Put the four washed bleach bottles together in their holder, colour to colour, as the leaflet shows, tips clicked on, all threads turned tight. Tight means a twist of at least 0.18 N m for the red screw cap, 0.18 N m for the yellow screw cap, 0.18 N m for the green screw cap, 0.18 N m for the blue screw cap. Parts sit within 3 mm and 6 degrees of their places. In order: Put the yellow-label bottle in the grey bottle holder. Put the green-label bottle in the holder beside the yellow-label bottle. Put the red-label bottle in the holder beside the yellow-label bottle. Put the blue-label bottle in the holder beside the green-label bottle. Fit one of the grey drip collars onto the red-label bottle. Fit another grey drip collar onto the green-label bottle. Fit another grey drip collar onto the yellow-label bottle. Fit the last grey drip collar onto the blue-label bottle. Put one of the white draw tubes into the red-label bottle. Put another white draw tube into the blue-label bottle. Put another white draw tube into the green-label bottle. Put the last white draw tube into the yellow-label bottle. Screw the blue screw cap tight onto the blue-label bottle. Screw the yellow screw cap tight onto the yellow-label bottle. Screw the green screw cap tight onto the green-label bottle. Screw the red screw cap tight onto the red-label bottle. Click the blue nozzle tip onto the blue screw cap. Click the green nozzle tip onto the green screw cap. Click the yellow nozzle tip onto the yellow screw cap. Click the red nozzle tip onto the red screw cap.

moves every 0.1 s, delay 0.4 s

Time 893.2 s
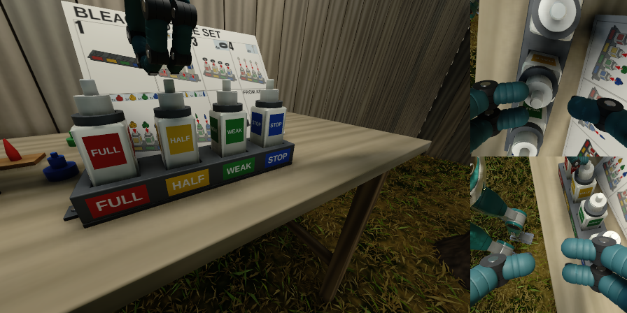C524 R537475303446581477465503594020t500481629i512518631m488518631e616472280 L472496305499600501436499577031t500525630i512476631m488476631e400437288 E500525

R526499489508500483500e511468481 L451524501498500499500
R525499489508500483500e507473483 L455531504
R525499490507500484500e506476483 L458534509499500499500
R525500490506500484500e506483485 L462534513
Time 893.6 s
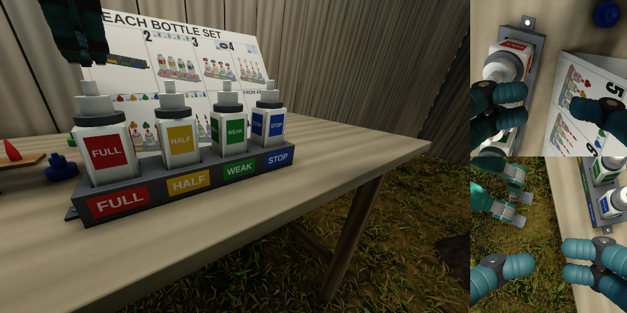C524 R549474298468594486466502594020t500481629i512518631m488518631e623457272 L449498305502600498436503576032t500525629i512476631m488476631e382440273 E500525

R521499491505500487500e504489489 L471527512
R516499493503500492500e504492489 L481518508500499500500
R509500496502500496500e502493492 L490510503
L497503501
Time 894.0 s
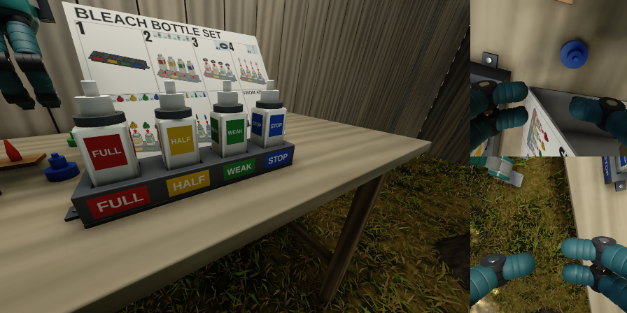C524 R560474293492600497466500594020t500481629i512518631m488518631e626447264 L431512309504600496436506576032t500525629i512476631m488476631e373445263 E500525

hold
hold
hold
hold
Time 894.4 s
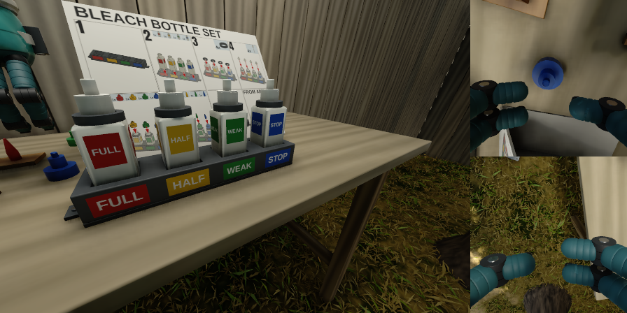C524 R565474291500600501466499594020t500481629i512518631m488518631e627444261 L425517311504600495435506576032t500525629i512476631m488476631e372447262 E500525

L501500500
hold
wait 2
L501509499t500498500i500501500m500501500
L502519498t500494498i500504498m500505498
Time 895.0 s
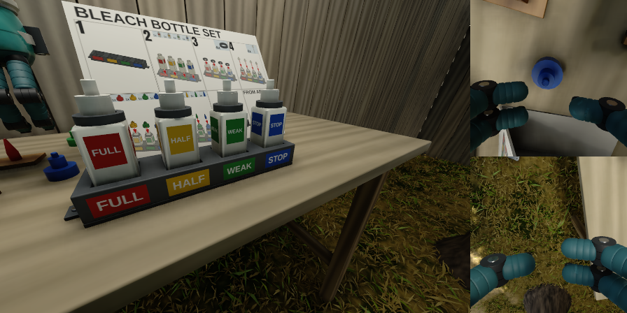C524 R565474291500600501466499594020t500481629i512518631m488518631e627444261 L426517311504600496435506576032t500525629i512476631m488476631e372447262 E500525

L502526498t500498499i500501499m500502499
L501527498500501500500t500495498i500504498m500504498
L500524499t500498501i500504501m500504501
L500519500500500500500t500498502
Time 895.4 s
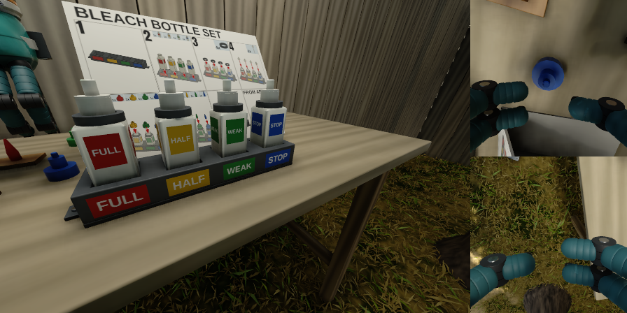C524 R565474291500600500466499594020t500481629i512518631m488518631e627444261 L426522310504600496435506576026t500522628i512478630m488479630e372448263 E500525

L500511500t500498502i500503502m500504502
Lt500497501i500504501m500505501
Lt500497500i500505500m500505500
Lt500496500i500505500m500506500
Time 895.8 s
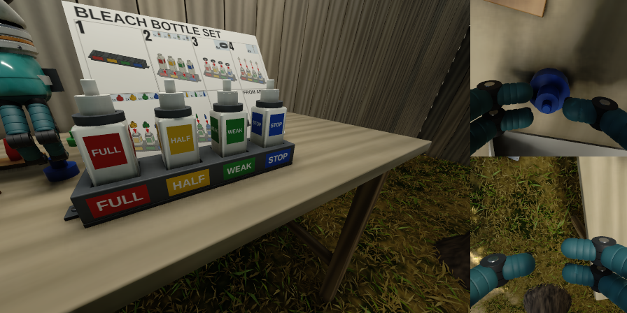C524 R565474291500600500466499594020t500481629i512518631m488518631e627444261 L426531310504600495435506576020t500519629i512482630m488482631e372452265 E500525

Lt500499500i500505500m500503500
Lt500502500i500505500m500500499
Lt500500499i500501499m500502498
Lt500494497i500503498m500506497
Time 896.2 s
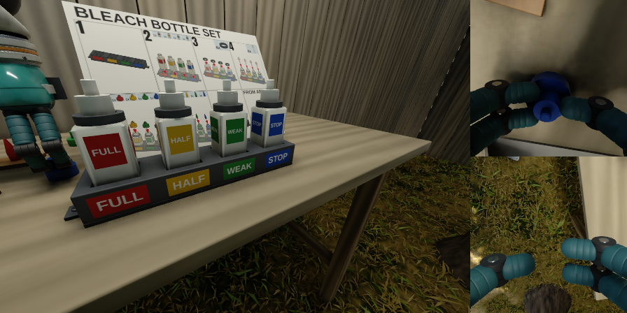C524 R565474291500600501466499594020t500481629i512518631m488518631e627444261 L426532310504600495435506576013t500516630i512486631m488487631e372452265 E500525

Lt500489494i500505496m500509496
hold
L500497500500499500500i500506496
L501490500500498500500
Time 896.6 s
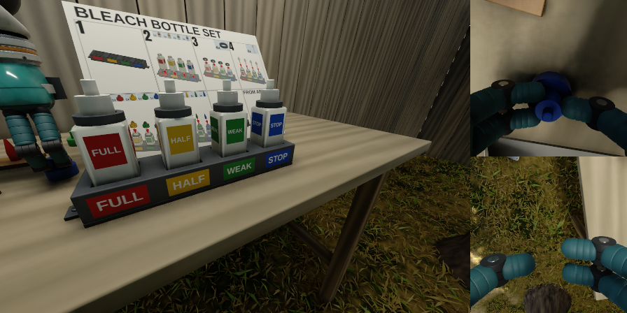C524 R565474291500600500466499594020t500481629i512518631m488518631e627444261 L426532310504600495435506576012t500517630i512489630m488488631e372452265 E500525

L505480497500495500500
L511468492500490501500m500509496
L519461489500487501500e503484499
L527458489500485500500e507482504
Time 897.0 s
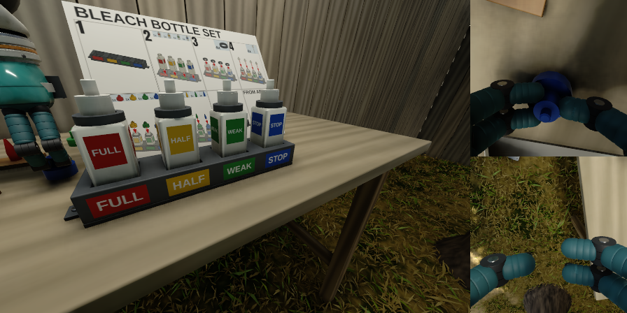C524 R565474291500600500466499594020t500481629i512518631m488518631e627444261 L427530310504600495434506575011t500516629i512488630m488488631e372452264 E500525

L533461493499484500500
L539464499499483500500
L543470507500483501500
L545475514500483501500
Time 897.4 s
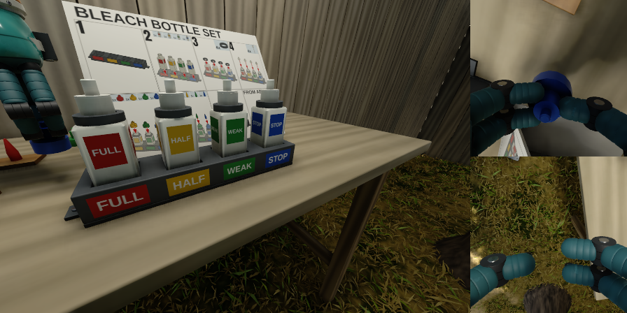C524 R565474291500600500466499594020t500481629i512518631m488518631e627444261 L436512306504600497420505560010t500516629i512488630m488488631e373446264 E500525

L546480518500482500500t500491496
L547482520500482499500
L548484519500482500500e542489529
L549487517500482500500e544489526
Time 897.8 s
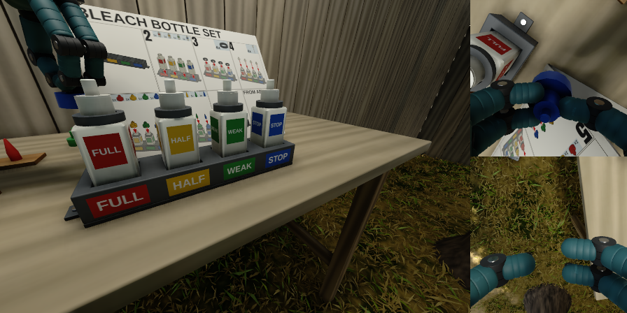C524 R565474291500600500466500594020t500481629i512518631m488518631e627444261 L452501309503600498409504540010t500516629i512488630m488488631e384441276 E500525

L549488515500481500500e544490522
L550489513501481500500t500491495i500507496m500510495
L547493510501483500500m500509495
L539496507501486499500e536489508
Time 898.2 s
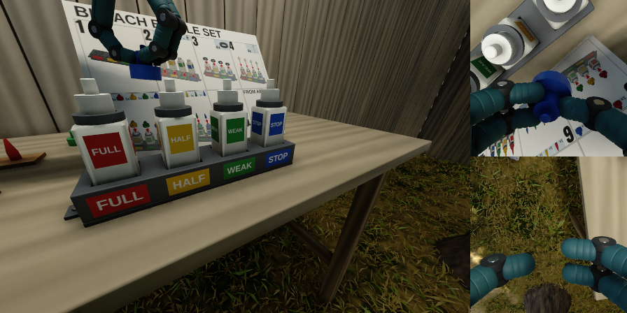C524 R565474291500600501466499594020t500481629i512518631m488518631e627444261 L475493317504600499401504511010t500515629i512488630m488488631e402437289 E500525

L533498505500489499500e535469496
L532499504500489499500e543452486
L536500505501487499500e554447478
R501500500 L539502505501485499500t500489494i500509495m500511494e562456475
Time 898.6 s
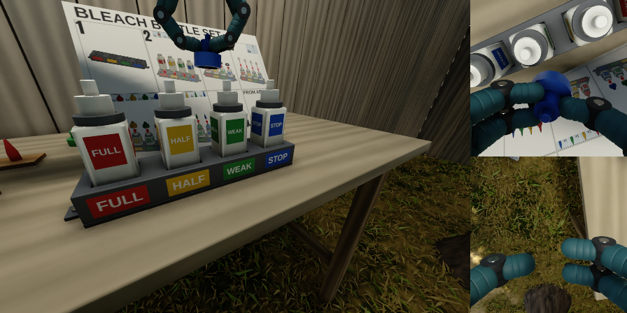C524 R565474291500600500466500594020t500481629i512518631m488518631e627444261 L492491321504600500401504489010t500515629i512488630m488488631e421433296 E500525

L531505505501486500500t500488493i500510495m500512493e553472478
L516509504501489500500i500509495e534486485
L505508502501494499500t500491495i500507496m500509495e516493492
hold
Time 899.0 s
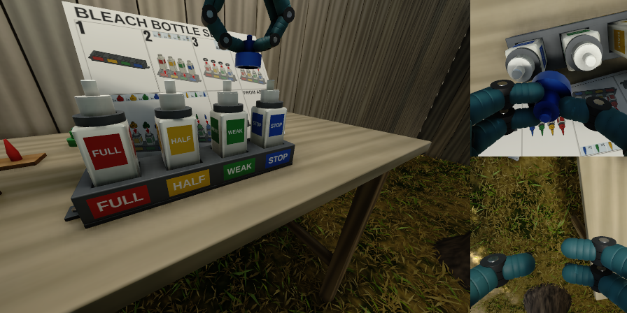C524 R565474291500600500466500594020t500481629i512518631m488518631e627444261 L508491323505600501405505470010t500515629i512488630m488488631e443413288 E500525

hold
hold
hold
hold
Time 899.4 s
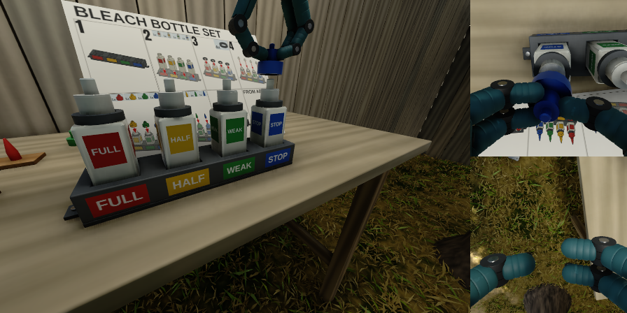C524 R565474292500600501466499594020t500481629i512518631m488518631e627444261 L513493324505600502408506460010t500515629i512488631m488488631e453409283 E500525

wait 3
L501503496503500498500e502492493
L501505494505500497500e504485486
L500506495504500498500e504489490
L500508498502500499500e503498497
L500510501e503502501
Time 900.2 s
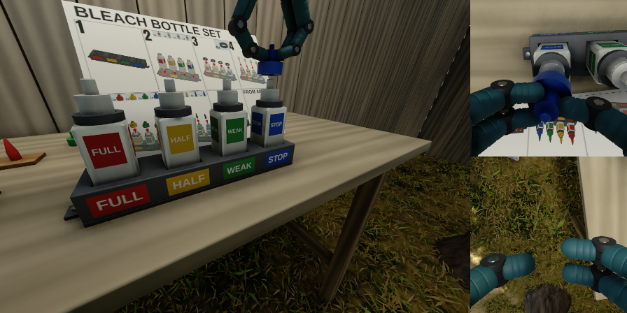C524 R565474292500600500466499594020t500481629i512518631m488518631e627444261 L512494324506600503408506461010t500515629i512488631m488488631e453408282 E500525

L500509501
L500506500
L500506499
L500503500
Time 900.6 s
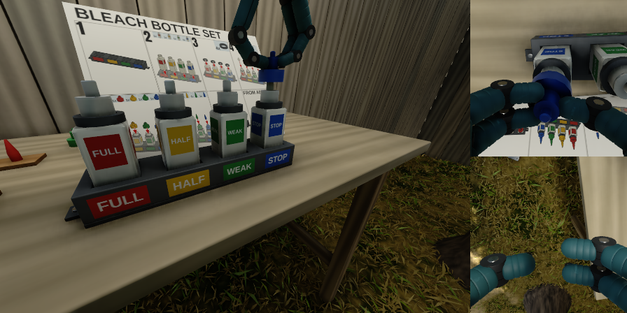C524 R565474292500600500466500594020t500481629i512518631m488518631e627444261 L513497322508599507408511461010t500515629i512488631m488488631e454405280 E500525

Lm500510495
Lt500490494i500509495m500511494
Lt500488494
Lt500488493i500510494m500512493
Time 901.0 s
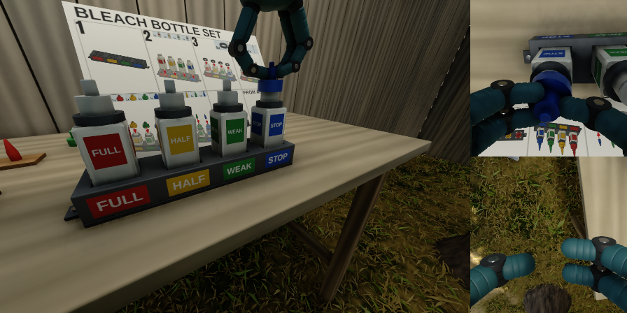C524 R565474292500600501466499594020t500481629i512518631m488518631e627444261 L513500322508599508409511461010t500516629i512488630m488488631e455406280 E500525

L500503500
L500505500500502500500
L500505500500514501500
L499504500499528501500
L500501501499542502500t500489494i500509495m500511494
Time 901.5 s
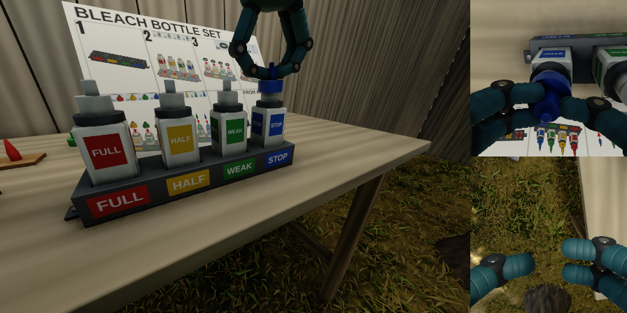C524 R565474291500600501466499594020t500481629i512518631m488518631e627444261 L513500322509599508408511461010t500516630i512489630m488488631e455406281 E500525

L500501500499551504500
L500501499500555505500
L500501499500556506500t500491495i500507496m500509495
L499501499501556506500t500489494i500508495m500510495
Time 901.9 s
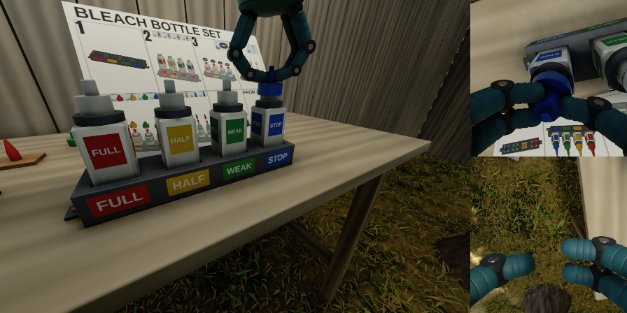C524 R565474292500600500466500594020t500481629i512518631m488518631e627444261 L513501322509599504400509499010t500516629i512488630m488488631e451410285 E500525

L499502499502555504500t500488493i500509494m500511494
L499502499502556502500i500510494e497509506
L499502499501557501500
L499502500501556501500
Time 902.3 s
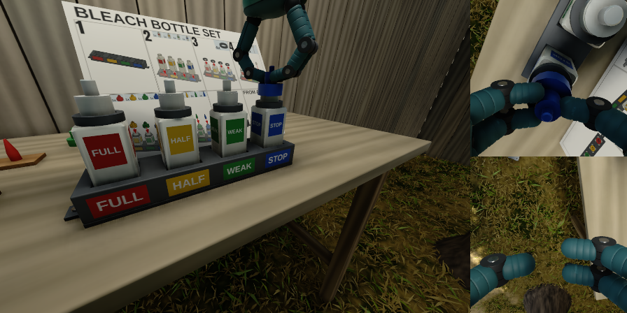C524 R565474292500600501466499594020t500481629i512518631m488518631e627444261 L513501322502600499431502572010t500516630i512488630m488488631e449418291 E500525

L499502500501556500500
L500502500501557500500
L500502500500556500500
L500502500500556500500e496511505
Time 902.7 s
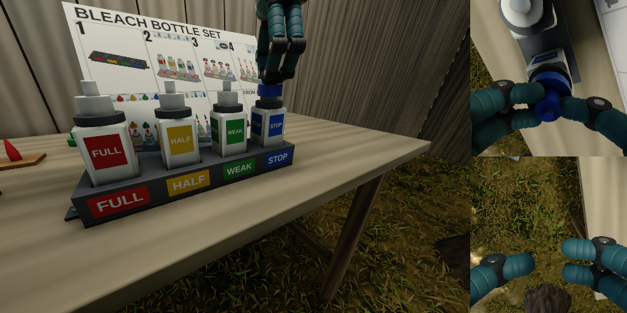C524 R565474291500600501466499594020t500481629i512518631m488518631e627444261 L512501322500600500507500600010t500516630i512488630m488488631e447423294 E500525

L500502500501556500500
L500502499501557500500
L500502499500556500500
L500502500500556499500e497509504
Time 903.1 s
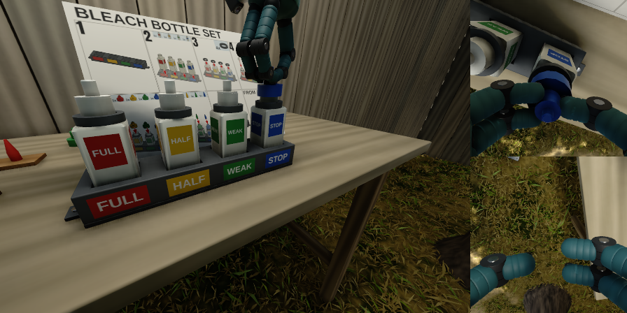C524 R565474292500600501466499594020t500481629i512518631m488518631e627444261 L512501322500600499579500562010t500516630i512488630m488488631e445428297 E500525

L501502500500556499500
L501502499500557499500
L501502499500557499500
L501502499500556499500
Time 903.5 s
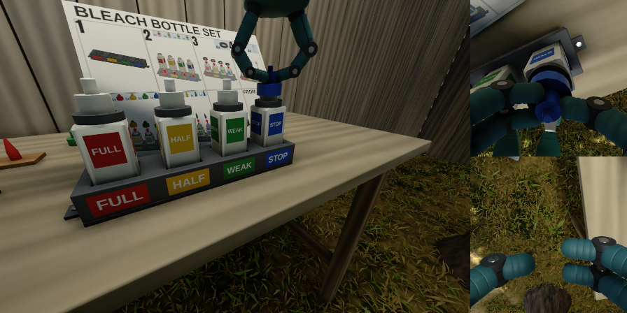C524 R565474292500600501466499594020t500481629i512518631m488518631e627444261 L512501322499600500599501483010t500516630i512488630m488488631e443433299 E500525

L501502498500556500500e499509503
L502502498500557500500
L502502498499557500500
L501502498499556499500e499507502
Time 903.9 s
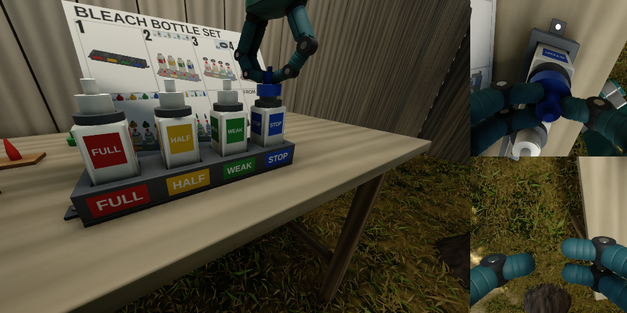C524 R565474292500600500466499594020t500481629i512518631m488518631e627444261 L512501323500600501553501415010t500516630i512488630m488488631e442438300 E500525

L501502498499555499500t500490494i500508496m500508496
L500502498499548500500t500497498i500503499m500503499
L500502498499537500500t500501500i500499500m500499500
L500502498499520500500t500502500i500498500m500498500
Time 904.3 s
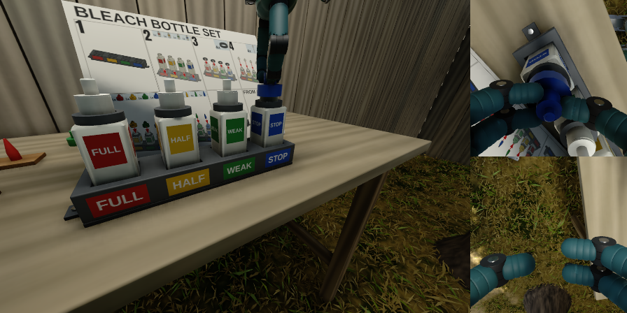C524 R565474292500600500466499594020t500481629i512518631m488518631e627444261 L512501323500600501473501404011t500516630i512488630m488489630e442441301 E500525

L501502498499507500500t500503500i500497500m500496500
Lt500504500i500496500m500495500
L501501499500500500500t500506500i500494500m500491501
Lt500506500m500491501
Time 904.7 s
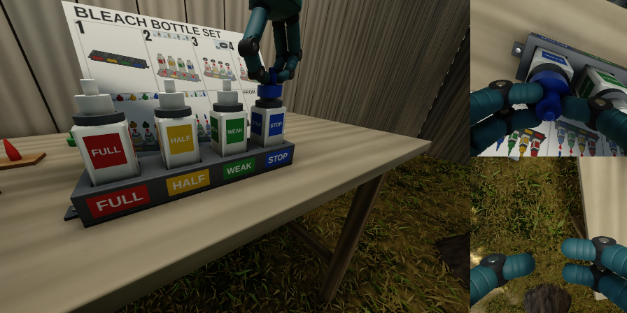C524 R565474292500600500466499594020t500481629i512518631m488518631e627444261 L512501323500600500427500431013t500517630i512487630m488488630e441444302 E500525

L500500500m500492501
Lt500501500
Lt500498500
hold
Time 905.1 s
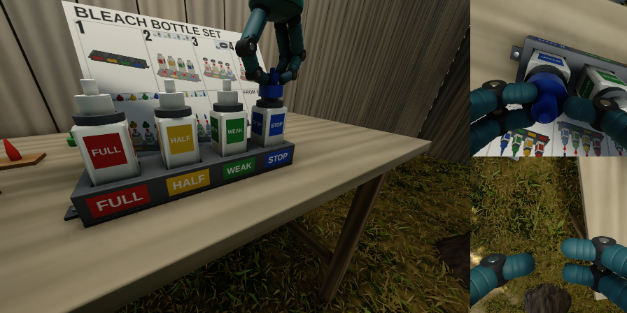C524 R565474292500600500466499594020t500481629i512518631m488518631e627444261 L513502322500600500426500432025t500522630i512481630m488481630e441444302 E500525

Lm500500501
L500500500500498500500
L501497502500486500500m500501500
L503495505500472500500m500501500
L503496504500459501500m500502500e505491498
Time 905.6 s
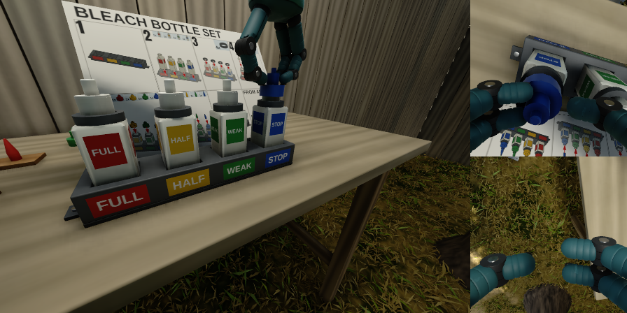C524 R565474292500600501466499594020t500481629i512518631m488518631e627444261 L513502322500600500427500432027t500522630i512480630m488476631e441444302 E500525

L501499501500449501500m500502500e503489496
L500500500500445500500m500502500
L500501500500444500500
L501500500500444500500
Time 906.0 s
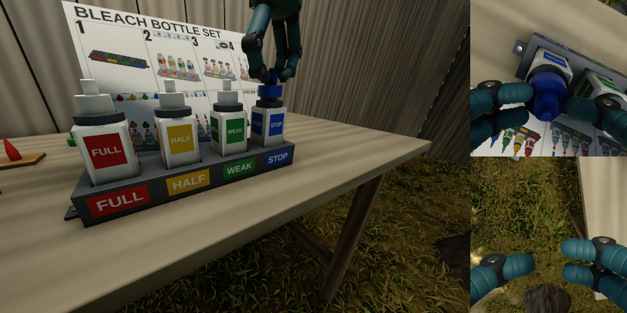C524 R565474292500600500466499594020t500481629i512518631m488518631e627444261 L513500323500600500449500414026t500522630i512480630m488477631e443442301 E500525

L501500500500444500500
L500500501500444500500e501489496
L500500501499445500500
L500499501500444500500
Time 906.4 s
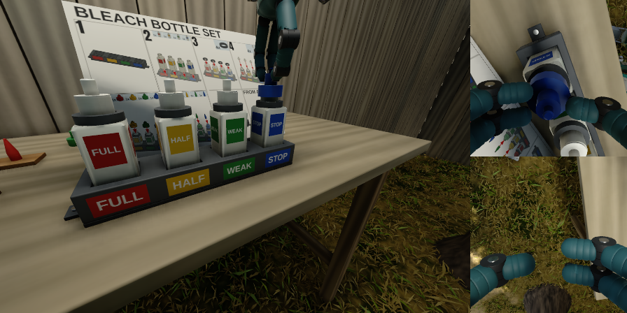C524 R565474292500600500466499594020t500481629i512518631m488518631e627444261 L513500323500600500528500404025t500522630i512480630m488479631e444438300 E500525

L500500500500444500500
L500500500500444500500e504489496
L500500501500444500500
L501499501500445500500
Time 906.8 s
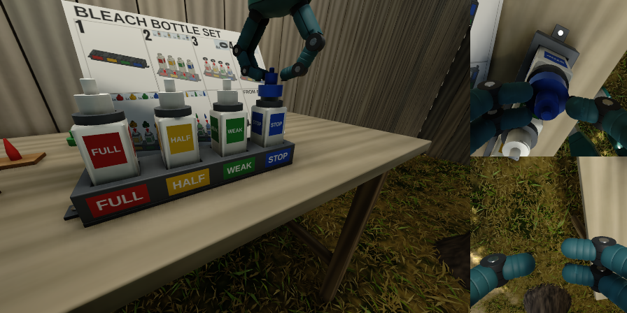C524 R565474292500600500466499594020t500481629i512518631m488518631e627444261 L514500324500600500590500456025t500522630i512480630m488479631e444434299 E500525

L500500501499444500500
L500500500499443500500e505488494
L499500500500444500500t500497500i500502501m500502500
L499499500500445500500t500498499i500501500m500502499
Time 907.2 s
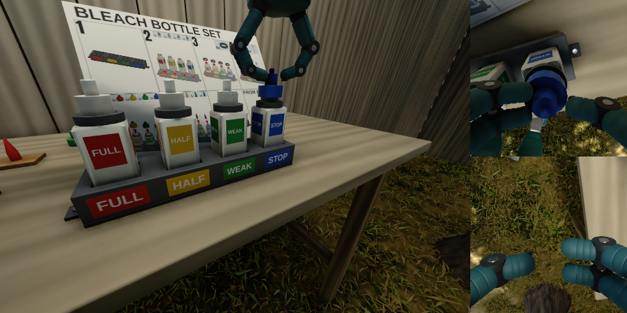C524 R565474292500600501466499594020t500481629i512518631m488518631e627444261 L514500324500600500593500537025t500522630i512480630m488479631e446430297 E500525

L500500501500444500500t500498500i500502500m500502500
L500500501500444500500t500498499i500502499m500503499e508488493
L499500500500444500500t500501500i500501500m500500501
L500499499500444500500t500497499i500503499m500503499
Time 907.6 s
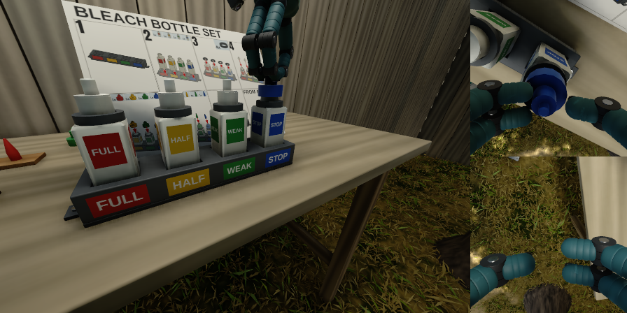C524 R565474292500600500466500594020t500481629i512518631m488518631e627444261 L514500324500600500535500594023t500521630i512481631m488480631e448425295 E500525

L500500500499444500500t500497500i500504500m500504500e511486490
L500501500499444500500t500496501i500504501m500505500
L500501500500445500500t500496501i500504501m500504501
L500502500500454500500t500501500i500499500m500505500
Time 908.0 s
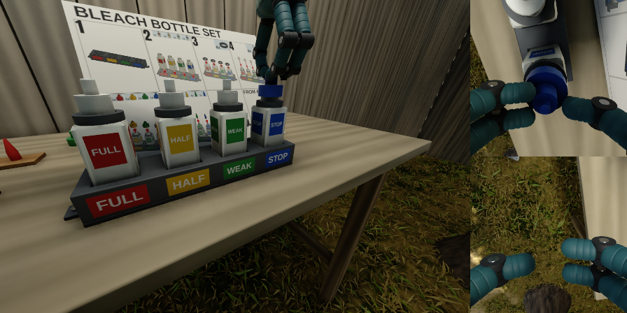C524 R565474292500600501466499594020t500481629i512518631m488518631e627444261 L513500324500600500454500589021t500520629i512482630m488482631e451420291 E500525

L500501500500465500500m500505500
L500500500500480500500t500499499i500502499m500501499
L500499500500493500500t500494497i500506498m500502498
hold
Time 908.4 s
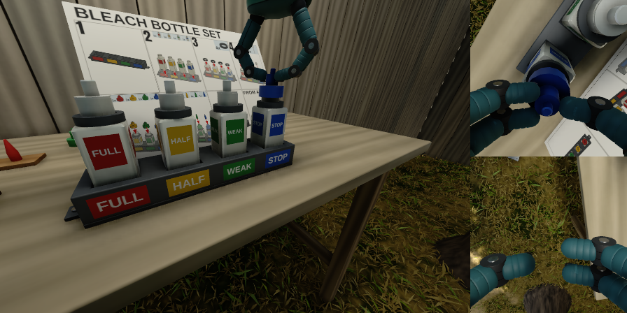C524 R565474292500600500466500594020t500481629i512518631m488518631e627444261 L513501324500600500404500528013t500516630i512486631m488487631e455415287 E500525

Lt500496498i500504498m500501499
L499500500500502500500i500505498
L499500500500514500500t500496498i500506498m500501499
L500500500500528500500
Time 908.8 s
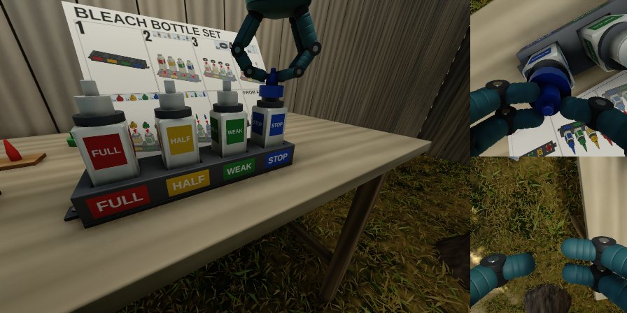C524 R565474291500600500466500594020t500481629i512518631m488518631e627444261 L513501324500600500400500503011t500516629i512486631m488490630e457414286 E500525

L500501500500542500500m500501500
L500501500501551500500
L500500500501556500500
L501500500500556500500t500495498i500507497m500501500
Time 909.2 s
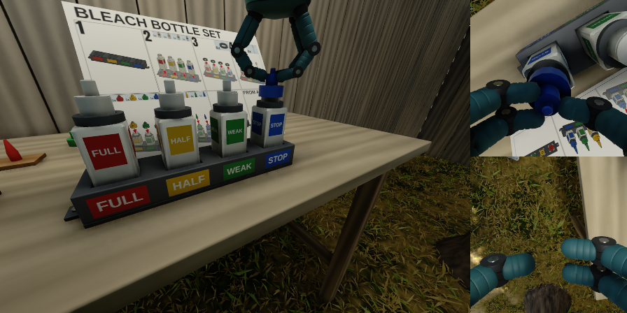C524 R565474291500600501466499594020t500481629i512518631m488518631e627444261 L513501324500600500403500523011t500516629i512485631m488490629e455415288 E500525

L501501500500556501500t500494497m500502499
L500501500500556501500i500508496
L500501500500556500500t500494497i500509496m500502499e494509505
L500501500500556500500t500493496m500502499
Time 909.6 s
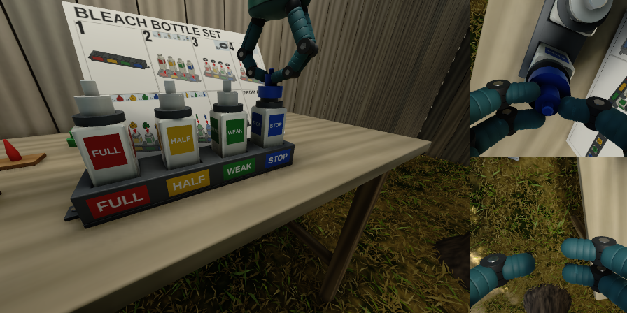C524 R565474291500600501466499594020t500481629i512518631m488518631e627444261 L513501324500600500440500580011t500516629i512485631m488490629e450420292 E500525

L501501500500556500500t500494497
L501501500500556499500t500493496i500509495
L500501500501556499500t500492496i500510495m500503499
L500501500501556500500i500511495
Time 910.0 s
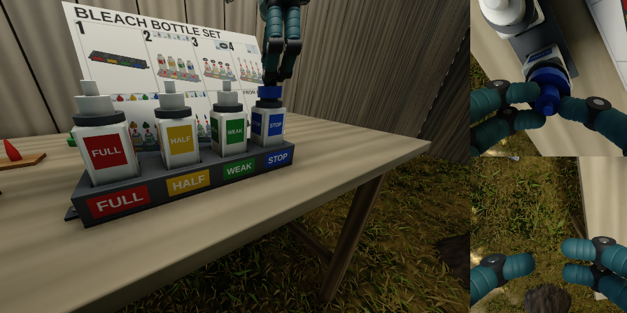C524 R565474292500600500466499594020t500481629i512518631m488518631e627444261 L513501324500600500519500598010t500515629i512485631m488491629e448425295 E500525

L501501500500556500500t500491495m500503499e499509504
L501501499500557500500t500492496m500502500
L501501499500557499500t500491495i500512494m500503499
L501502499500556499500
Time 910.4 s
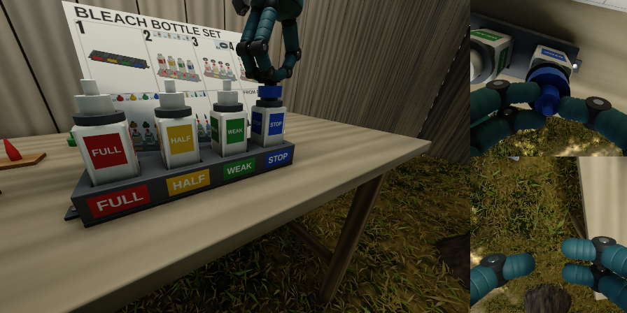C524 R565474292500600501466499594020t500481629i512518631m488518631e627444261 L513501324500600500586500552010t500515629i512485631m488491629e446431298 E500525

L500502500500556499500
L500502500500557500500m500502499e498509503
L500502499500557500500
L500502499500556500500
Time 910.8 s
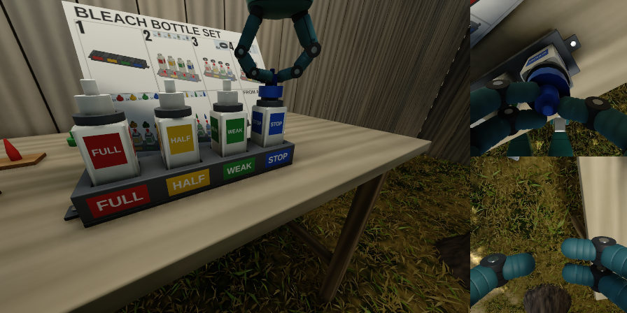C524 R565474292500600501466499594020t500481629i512518631m488518631e627444261 L514501324500600500595500470009t500515629i512485631m488492629e444435299 E500525

L500501499500556500500
L500501499499557500500e499507502
L500502499499557500500
L500502499500555500500t500494497i500509496
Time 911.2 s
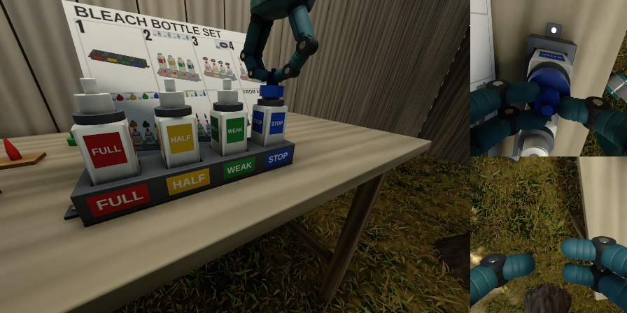C524 R565474292500600501466499594020t500481629i512518631m488518631e627444261 L513501324500600501542501409009t500515629i512485631m488492629e443439301 E500525

L500502499500547500500t500498499i500503499m500501500
L500502500500537500500t500501500i500499500m500499500
L500501500499521500500t500502500i500498500m500498500
Lt500503500i500496500m500496500
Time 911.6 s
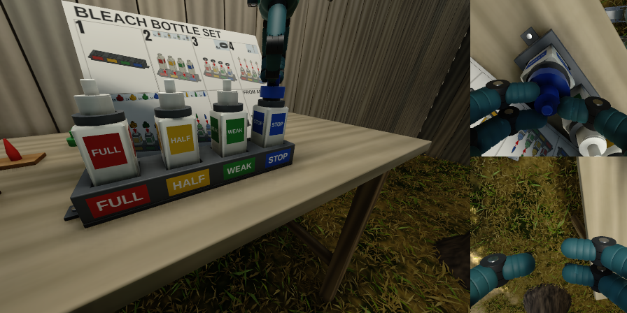C524 R565474292500600501466499594020t500481629i512518631m488518631e627444261 L513501324500600500461500408009t500515629i512485631m488492629e443443302 E500525

Lt500504500i500496500m500495501
Lt500506500i500495500m500489501
Lt500504500i500497500m500491501
L500500500t500502500i500499499
